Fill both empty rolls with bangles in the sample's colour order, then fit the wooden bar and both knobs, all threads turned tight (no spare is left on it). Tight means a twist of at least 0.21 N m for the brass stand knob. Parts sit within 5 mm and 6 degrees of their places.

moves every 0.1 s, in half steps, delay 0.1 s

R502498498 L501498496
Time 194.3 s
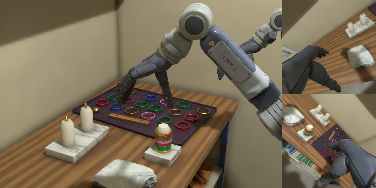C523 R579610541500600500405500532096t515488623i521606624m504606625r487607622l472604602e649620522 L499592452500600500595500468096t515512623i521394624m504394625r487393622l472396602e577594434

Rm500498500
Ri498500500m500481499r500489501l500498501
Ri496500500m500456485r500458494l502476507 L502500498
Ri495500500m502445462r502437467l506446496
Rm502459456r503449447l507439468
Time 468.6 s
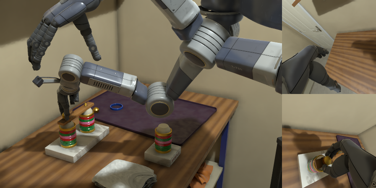C523 R428642534501600500454500589026t516527624i524567625m506567625r490542556l478542551e511620515 L459554421500600500595500530096t515512623i521394624m504394625r487393622l472396602e533556452

R502498498500392500500e554516527
R502498498498392502500
R502498500498392502500
R502498500498392500500
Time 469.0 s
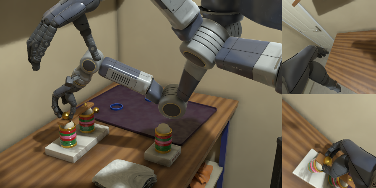C523 R428642534501600500404501526026t516527624i524568625m506568625r490542557l478541552e523624521 L459554421500600500595500530096t515512623i521394624m504394625r487393622l472396602e533556452

R502498502498392500500r500500501l500500501
R502498502498392500500t499499500r500499502
R502496500498392500500l501500502
R502496500498398500500t499498500i500496500m500497500r500499508l501498507
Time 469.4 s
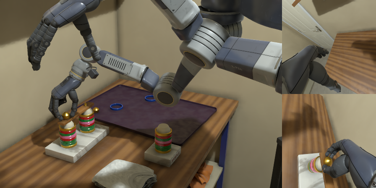C523 R428643534501600501415501447027t516526624i524568625m506568625r490541559l478541553e520617531 L459554421500600500595500530096t515512623i521394624m504394625r487393622l472396602e533556452

R504494498496426501500
R504494498498458500500i500498500m500499500
R504496498500480500500t500505500r500500501l500500501
R504496499500492500500t500511498i499498499m500498499r500500497l500501498
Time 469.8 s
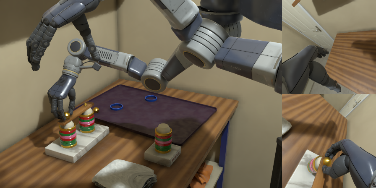C523 R428642534500600500449500414026t516524624i524565625m506565625r490540566l479539560e510606536 L459554421500600500595500530096t515512623i521394624m504394625r487393622l472396602e533556452

R504498499t501515497i499495498m500495498l501500497
R502498498500504500500r500500497l501501497e503496506
R501498496500514500500t501513497i500495499m500494499r500500497l501501497
R502498498500530500500m500495499
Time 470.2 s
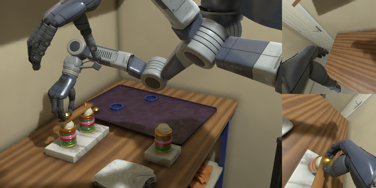C523 R428642534500600500449500414021t515528624i523563624m506565624r490540562l479539557e509605537 L459554421500600500595500530096t515512623i521394624m504394625r487393622l472396602e533556452

R502498498500562500500r500500497l500500498
R502498498500592500500r500500497l500500498
R504498498500606500500i499496499l500500498
R504498498500608500500r499501498l500501498
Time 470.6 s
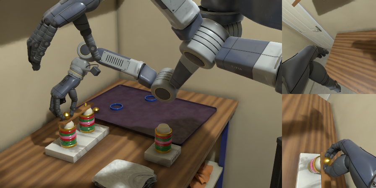C523 R428642534501600500412501452021t515528624i524563625m506565625r491540559l479540554e518614534 L459554421500600500595500530096t515512623i521394624m504394625r487393622l472396602e533556452

R502498498502608500500
R502498498502608500500
R502498498502608502500t503512497m499493498r500501499l500501499
R504498498502610500500e470500472
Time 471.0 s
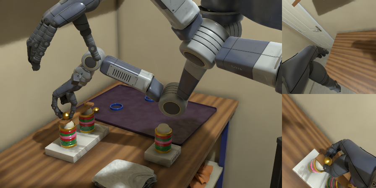C523 R428642534501600499405501531021t514529624i524564625m506565625r490541557l479541552e523623523 L459554421500600500595500530096t515512623i521394624m504394625r487393622l472396602e533556452

R504498498502610500500
R502498500502608500500t502511497i499494498m500493497r500501499
R504498499502608500500
R504498498502610498500e416452475
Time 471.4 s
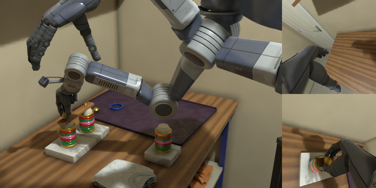C523 R428642534500600499458501591020t516529624i524564625m506565625r490542556l478542551e514621517 L459554421500600500595500530096t515512623i521394624m504394625r487393622l472396602e533556452

R504498498500610498500
R504498498500604498500
R506496497502578498500
R506496497502548500500
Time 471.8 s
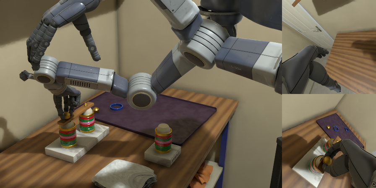C523 R427642534500600500535500594020t516529624i524564625m506565625r490543556l478542551e497610510 L459554421500600500595500530096t515512623i521394624m504394625r487393622l472396602e533556452

R506496497500522500500
Rt499511497
hold
hold
R504498498500498500500t499508498i499495499m500496499
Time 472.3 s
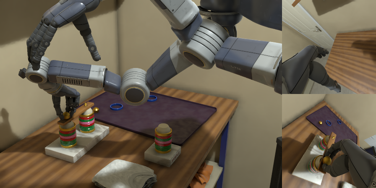C523 R428642534500600500549500587020t517529624i524565625m506565625r490543556l478542551e492605508 L459554421500600500595500530096t515512623i521394624m504394625r487393622l472396602e533556452

R506498497500494500500t500503500i500498500m500498500
R506498497500484500500t500499500i500501500m500501500
R504498498500470500500t500498500i500502500m500502500
R504498499500438500500t500498500
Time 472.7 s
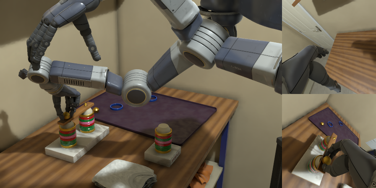C523 R428642534501600500542500591023t517528624i524566625m506566625r490543556l478542551e493606508 L459554421500600500595500530096t515512623i521394624m504394625r487393622l472396602e533556452

R502500500498406502500t500498500e571556535
R502500500498394502500
R504498498500392500500
R504498498500392500500
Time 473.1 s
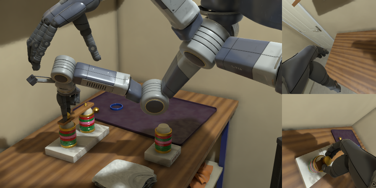C523 R428642534500600499474501596026t517526624i524567625m506567625r490543556l478542551e507617514 L459554421500600500595500530096t515512623i521394624m504394625r487393622l472396602e533556452

R504498498500392500500
R502498498500392502500e554516527
R502498498500392502500
R504498499500392500500m500500499
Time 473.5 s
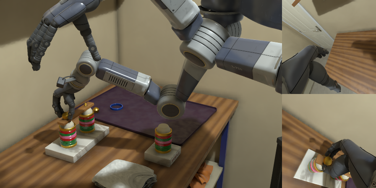C523 R428642534501600500411501546026t517526624i524567625m506568625r490543556l478542551e521623520 L459554421500600500595500530096t515512623i521394624m504394625r487393622l472396602e533556452

R504498499498392500500
R502498502498392500500
R502498502498392500500
R502498500498392500500t499500500r500499502l500499501
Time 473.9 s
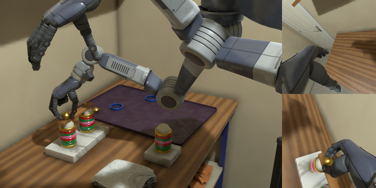C523 R428642534501600501406501466026t517526624i524567625m506568624r490543556l478542551e522620528 L459554421500600500595500530096t515512623i521394624m504394625r487393622l472396602e533556452

R502496500498396500500t498503500i499496500m500498501r500498510l501497508
R504494498498424500500t498504500m500497501
R504494498498458500500t498500500m500497501r500499507
R504496498498480500500t499503499i500499500m501500500
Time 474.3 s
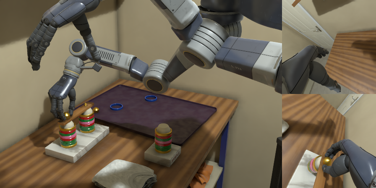C523 R428642534500600500446500416024t516526625i523564625m506566625r490540565l479539559e511607537 L459554421500600500595500530096t515512623i521394624m504394625r487393622l472396602e533556452

R502498498500492500500t499509498i500497499m500499499r500500499l500501499
R504498498500500500500t500514497i499495499m500497498r500500497l501500497e499494506
R504498498500504500500t500508498i500498499m500499499l501500497
R502496498500514500500t501509498i500498499m500498499r500500497l501500497
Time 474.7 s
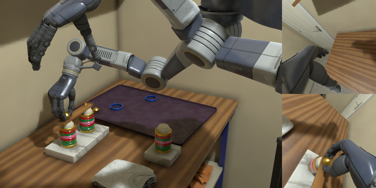C523 R428642534500600500451500413021t515528624i523563625m506565625r490540564l479539557e509605538 L459554421500600500595500530096t515512623i521394624m504394625r487393622l472396602e533556452

R502498498500530500500t501510498i500497499m500497499r500500497
R502498498500562500500t501511497i499496499m500496499r500500497l500500498
R502498498502592500500t502513497i499495499r500500497l500500498
R502498498500606500500t502513496l500500498
